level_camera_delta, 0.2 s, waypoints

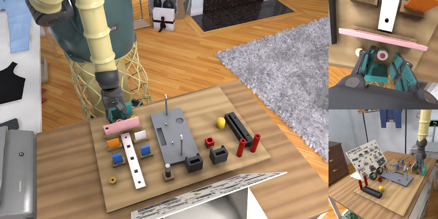R -234 833 750, 0 100 0, -97 0 -23, 48. Base. Camera 894, -3 73 69, 100 4 0

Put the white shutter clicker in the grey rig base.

R502511501 B500500500
